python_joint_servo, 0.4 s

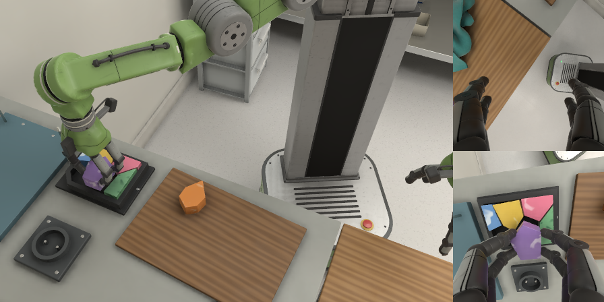R joints 61 20 44 36 42 -122 -75, 342 -662 76, 0 0 -100, 55 84 0, 37, tips 19 -26 146, 18 27 146, -18 27 147, -18 -27 147. L joints -22 15 26 79 122 156 145, 513 -16 126, 1 -16 -99, -99 -10 1, 126, tips 18 74 147, 18 -74 147, -18 -74 147, -18 74 147. Torso joints 795. Base. Camera 919 -422 852, -62 3 -79, 6 100 0
right.servo_j([1.059, 0.342, 0.760, 0.621, 0.738, -2.131, -1.315])
right.gripper.move(0.037)
right.move_thumb(0.019, -0.026, 0.146)
right.move_index(0.018, 0.027, 0.146)
right.move_middle(-0.018, 0.027, 0.147)
right.move_ring(-0.018, -0.027, 0.147)
left.servo_j([-0.380, 0.254, 0.457, 1.383, 2.135, 2.724, 2.530])
left.gripper.move(0.126)
left.move_thumb(0.018, 0.074, 0.147)
left.move_index(0.018, -0.074, 0.147)
left.move_middle(-0.018, -0.074, 0.147)
left.move_ring(-0.018, 0.074, 0.147)
torso.move(0.795)
base.move(0.000, 0.000, 0.000)

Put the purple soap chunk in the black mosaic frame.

right.servo_j([1.056, 0.355, 0.744, 0.612, 0.725, -2.122, -1.319])
right.gripper.move(0.022)
right.move_thumb(0.018, -0.014, 0.143)
right.move_index(0.018, 0.009, 0.141)
right.move_middle(-0.018, 0.007, 0.141)
right.move_ring(-0.018, -0.008, 0.140)
